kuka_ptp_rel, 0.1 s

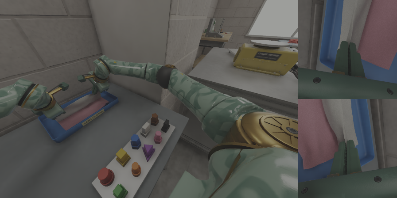R joints 102 29 -82 65 -119 67 -85, 769 -168 79, 52 28 -81, 81 14 57, 2. L joints 115 7 -106 65 -126 68 -35, 738 9 77, 59 -9 -81, -81 -13 -57, 2. Torso joints 176. Base. Camera 205 -60 417, 55 -54 -63, -70 -71 0

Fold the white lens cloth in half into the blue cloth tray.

R: PTP_REL {A1 -0.34, A2 0.61, A3 -0.30, A4 1.11, A5 -0.07, A6 0.32, A7 0.41}
R: GRIP(0.0)
L: PTP_REL {A1 -0.35, A2 0.18, A3 0.06, A4 0.57, A5 0.51, A6 0.33, A7 0.04}
L: GRIP(0.0)
